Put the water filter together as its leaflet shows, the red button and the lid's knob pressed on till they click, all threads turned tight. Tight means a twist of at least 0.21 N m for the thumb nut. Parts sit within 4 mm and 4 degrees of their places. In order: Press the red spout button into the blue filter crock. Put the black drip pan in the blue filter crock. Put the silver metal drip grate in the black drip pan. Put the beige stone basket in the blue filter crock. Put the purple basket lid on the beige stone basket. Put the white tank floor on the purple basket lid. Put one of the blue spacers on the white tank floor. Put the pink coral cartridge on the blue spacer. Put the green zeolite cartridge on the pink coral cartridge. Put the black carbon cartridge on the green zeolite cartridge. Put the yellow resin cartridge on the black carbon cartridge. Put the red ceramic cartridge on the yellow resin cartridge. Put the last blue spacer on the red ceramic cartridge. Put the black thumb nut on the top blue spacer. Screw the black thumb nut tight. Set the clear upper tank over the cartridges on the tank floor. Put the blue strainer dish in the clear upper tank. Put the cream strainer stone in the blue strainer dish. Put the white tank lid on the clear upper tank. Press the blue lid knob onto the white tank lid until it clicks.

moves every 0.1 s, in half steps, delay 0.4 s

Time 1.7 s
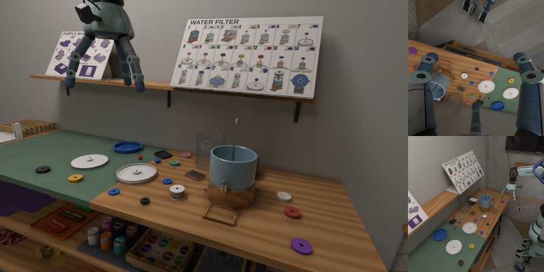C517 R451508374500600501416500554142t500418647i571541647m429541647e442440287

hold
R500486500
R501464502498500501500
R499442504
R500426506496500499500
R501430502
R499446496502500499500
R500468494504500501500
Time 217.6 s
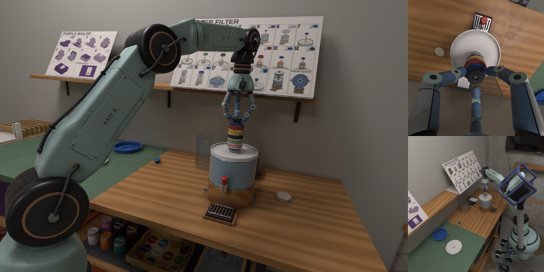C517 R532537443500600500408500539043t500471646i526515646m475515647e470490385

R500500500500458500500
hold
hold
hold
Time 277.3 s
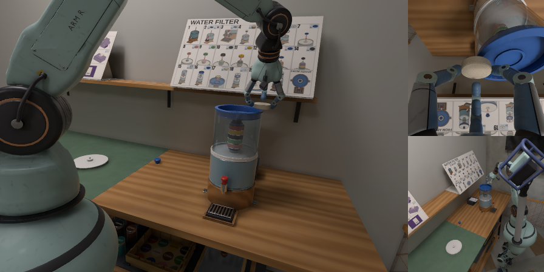C517 R551520434515587548431475567043t500463646i532520646m488507640e463444374

R460504526498500501500
R443504536
R436508541496500501500
R443516538
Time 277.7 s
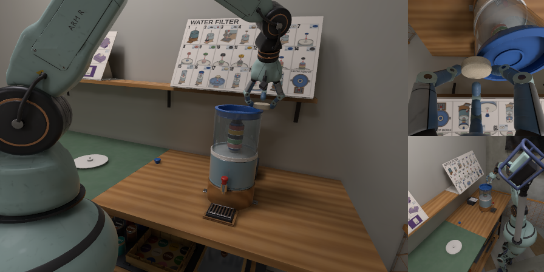C517 R550521435515587548431475567043t500463646i532520646m488507640e462444374

R457528529
R477530514
R493528504
R500516500
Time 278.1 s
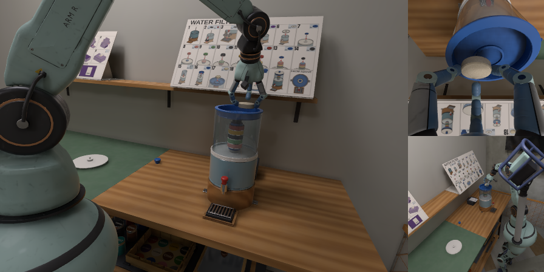C517 R537523444515588546431476568043t500463646i532520646m488507640e455441376

hold
hold
hold
R500500500500500500500
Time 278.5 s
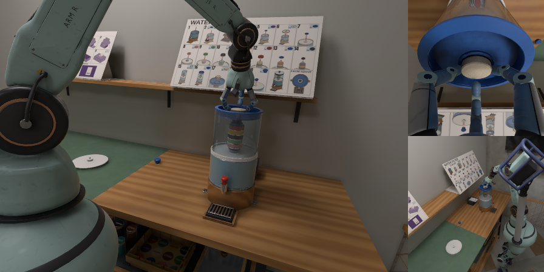C517 R534528445515588546431476568043t500463646i532520646m488507640e455441377

hold
hold
hold
Rt499515496i484482493
Rt500507499i493492498
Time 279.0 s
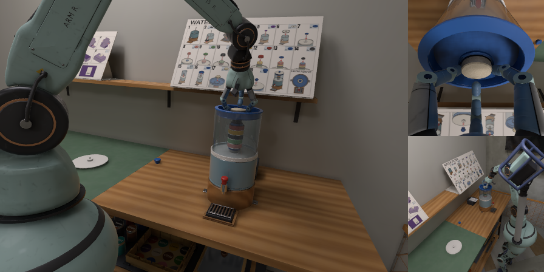C517 R534528446515588546430476568043t500463646i532520646m488507640e455441377

Rt500499500i501500500
Rt500497500i503501500m498501500
Rt500495500i504501500m496503501
Rt500488500i509503500m480511504
Rt500487500i509503500m477513505
Rt500495500i504501500m480511504
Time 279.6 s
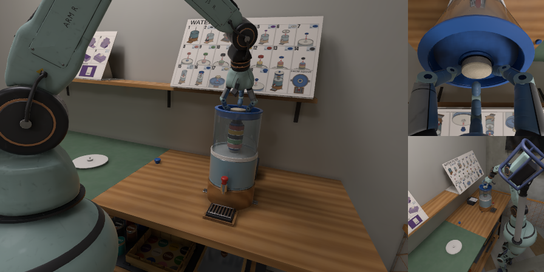C517 R534528446515588546430476568045t500463646i533522647m488507640e455441377

Rt500501500i499499499m488507502
Ri498498500m493504501
Rt500502500m496502501
R500488500
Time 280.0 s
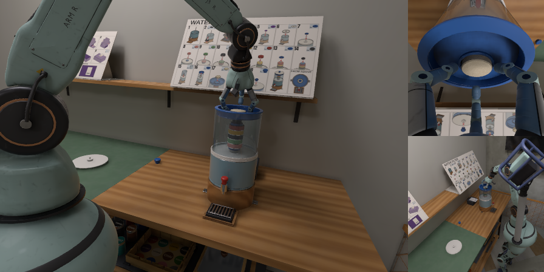C517 R534528445515588546430476568073t500451646i542525647m470518645e455441377

R500472500501500502500
R500464500
R502464499
R500474500
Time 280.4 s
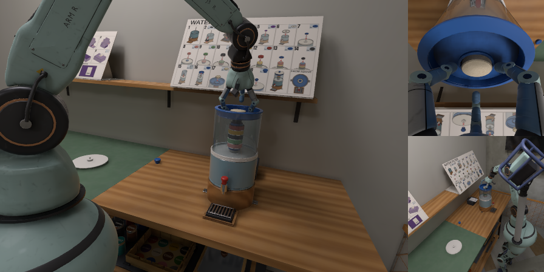C517 R534528446515588546430476568077t500453646i540523647m461523646e454441377

R500488500
hold
hold
R480486509498500501500t500508500i493496500m507496500
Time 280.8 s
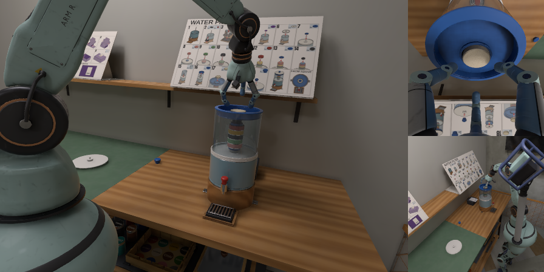C517 R534520445514588546431476568077t500453646i540523647m460523647e453440376

R455474517494502502500t500512500i490494500m510494500
R427482527492502501500t500512500i489494500m510494500
R407498536492502501500t500502500i497498499m503498499
R398510541492502503500t500507498i490495497m510494497
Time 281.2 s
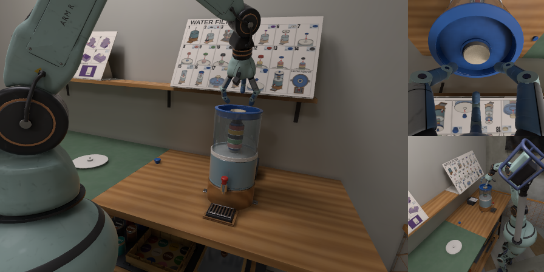C517 R534519446514588546431476568076t500454646i540523647m460523647e452439375

R399516539491502503500t500502499i497498499m503498499
R401522538491502503500t500508499i490495498m509495498
R399528539491502503500t500500502i502501502m498501502
R398532537491500503500t500503500i496497499m505497499
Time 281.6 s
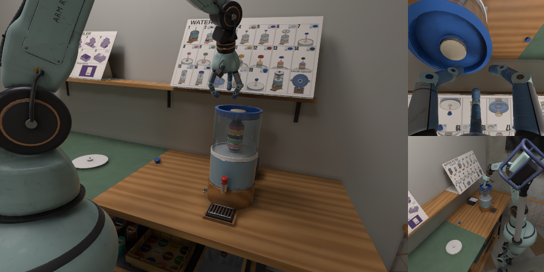C517 R516517452514590541432479570054t500464646i530517646m470517646e441436374

R402536535491498503500t500498501i504502502m496502502
R404540535492498503500i503502501m497502501
R404544535492498503500
R403548533490498501500
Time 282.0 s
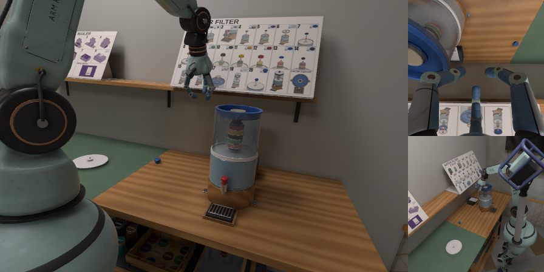C517 R494522461513593534434483573042t500470646i525514646m475514646e435435375

R409550531492498501500t500499500
R409552531492498503500
R409554531491498503500
R409554531491500503500
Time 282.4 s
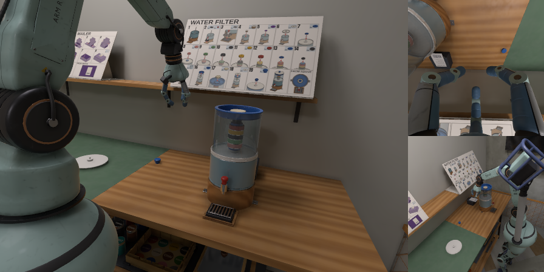C517 R473531468512595528433487573047t500469647i527516647m473516647e432436380

R411554530492500503500
R412556528492500503500
R410558528491502503500
R409558531491502503500
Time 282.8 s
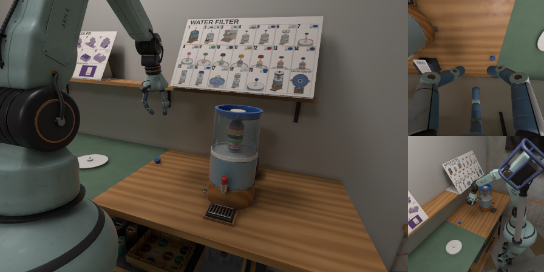C517 R452543475511597521433492573048t500468647i527516647m473516647e429440390

R412556532492502503500
R411558530493502504500
R411556530493502504500
R411556530493502504500
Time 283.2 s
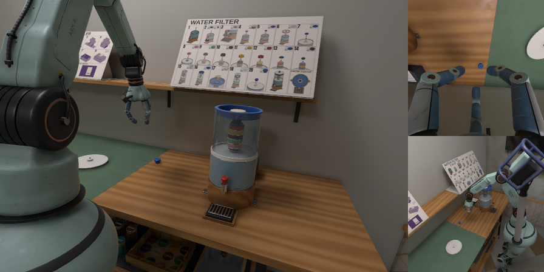C517 R433556481510599514434496575048t500468647i527516647m473516647e424446403

R414556531495502504500
R412556532495502504500
R410556533495504504500
R412556532497504505500
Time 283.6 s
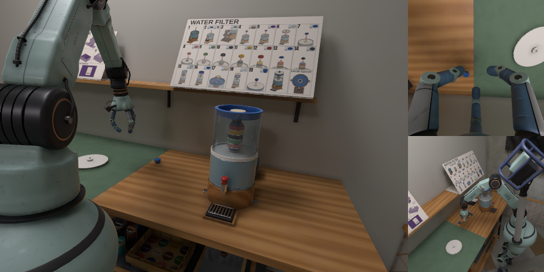C517 R412568488508599507435500576048t500468647i527516647m473516647e415456416

R412556534497502505500
R412558534497502505500
R412560534497502505500
R416562533500502506500
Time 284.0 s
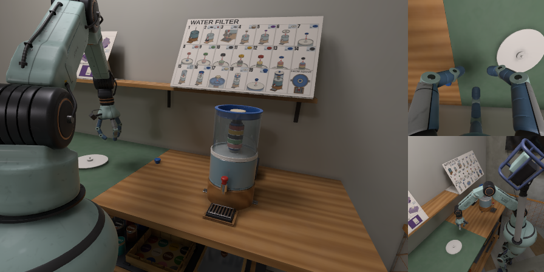C517 R393581495506600503437502578048t500468647i527516647m473516647e405470426

R424562530
R443560524501500504500
R465550516499500504500
R486526509
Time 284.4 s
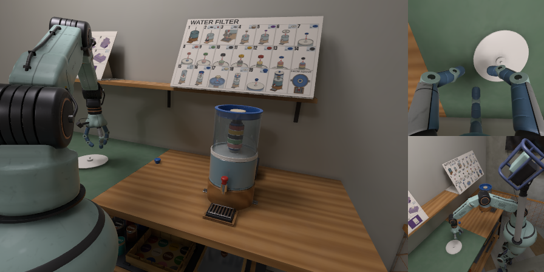C517 R373594503503600499438502579048t500468647i527516647m473516647e395488434

hold
R500500500
hold
hold
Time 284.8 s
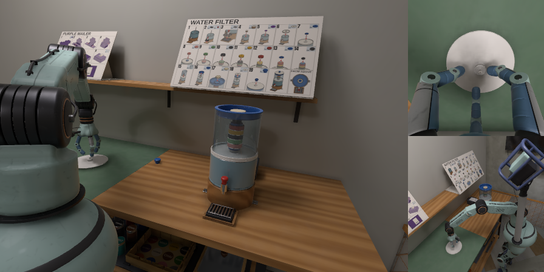C517 R362606507500600499439501579048t500468647i527516647m473516647e390501437

R497514503502500499500t500505500i496497500m504497500
R493530504
R495532504t500505500
R497528503t500504499i494497498m506497498
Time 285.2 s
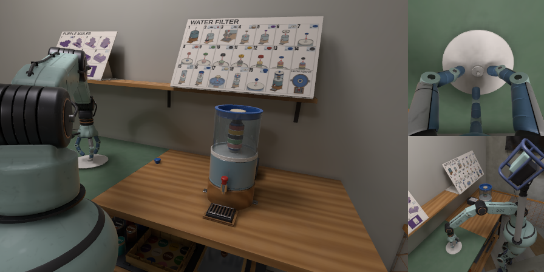C517 R362606507500600499439500579048t500468647i527516647m473516647e390501437

R498516501t500501500i498499500m501500500
Ri500501500
Ri502501501
Ri502501501
